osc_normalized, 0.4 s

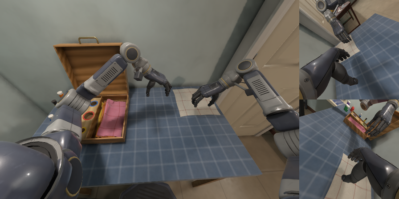R 554 -167 97, -1 2 -100, -27 96 2, 63, tips 15 8 125, 21 86 126, 4 86 125, -13 87 122, -28 89 109. L 505 78 164, 1 0 -100, -33 94 0, 83, tips 15 2 124, 21 -96 126, 4 -96 125, -13 -96 122, -27 -93 108. Base. Head 14 46. Camera 111 20 533, 67 17 -72, 25 -97 0

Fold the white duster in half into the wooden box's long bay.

[0.013, 0.000, -0.009, 0.000, 0.001, 0.000, -0.33, 0.000, 0.000, 0.000, 0.000, 0.000, 0.000, 0.000, 0.000, 0.000, 0.000, 0.000, 0.000, 0.000, 0.000, 0.000, 0.015, 0.000, -0.008, 0.000, 0.000, 0.000, -0.73, 0.000, 0.000, 0.000, 0.000, 0.000, 0.000, 0.000, 0.000, 0.000, 0.000, 0.000, 0.000, 0.000, 0.000, 0.000, -0.003, -0.001, 0.000, 0.000, 0.000]
